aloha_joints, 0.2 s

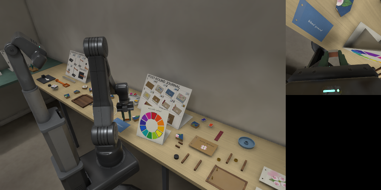R joints -52 27 118 -2 43 -2, 292 181 121, -7 -13 -99, 82 -57 1, 31. Torso joints 460. Base. Camera -181 -726 928, 48 70 -53, 80 -60 -7
[-0.900, 0.476, 2.062, -0.033, 0.748, -0.043, 0.28, 0.460, 0.000, 0.000, 0.000]

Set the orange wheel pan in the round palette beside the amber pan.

[-1.005, 0.527, 1.955, 0.007, 0.800, 0.059, 0.19, 0.460, 0.000, 0.000, 0.000]
